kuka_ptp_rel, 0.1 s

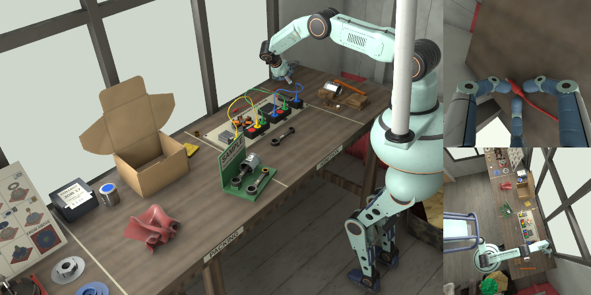R joints 1 68 53 138 -60 114, 649 -163 8, -1 -58 -82, 2 82 -58, 24, tips 0 -20 133, 18 9 133, -18 9 133. Torso joints 300. Base. Camera -496 1326 947, 62 -53 -58, -70 -70 -11

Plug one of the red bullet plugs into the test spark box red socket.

PTP_REL {A1 0.01, A2 0.58, A3 -1.10, A4 0.38, A5 -0.68, A6 -0.11}
GRIP(14.9)
